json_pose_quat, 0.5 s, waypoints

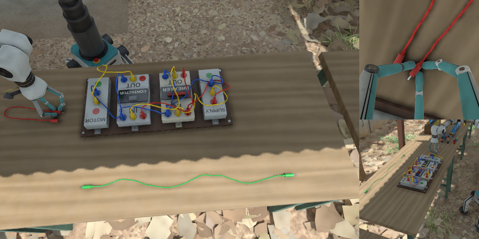R 540 -474 12, 1 0 -100, -62 79 -1, 14, tips 0 -15 200, 11 7 199, -11 7 199. Base. Camera 1236 -495 876, -30 32 -90, 76 65 -2
{"arm": {"position": [0.540, -0.474, 0.012], "rotation": [0.005, -0.327, 0.945, -0.003], "gripper": 0.014, "thumb": [0.000, -0.015, 0.200], "index": [0.011, 0.007, 0.199], "middle": [-0.011, 0.007, 0.199]}, "base": [0.000, 0.000, 0.000]}

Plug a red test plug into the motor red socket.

{"arm": {"position": [0.537, -0.473, 0.004], "rotation": [0.001, -0.327, 0.945, 0.002], "gripper": 0.000, "thumb": [0.000, 0.002, 0.194], "index": [-0.006, -0.003, 0.192], "middle": [0.007, -0.004, 0.191]}}
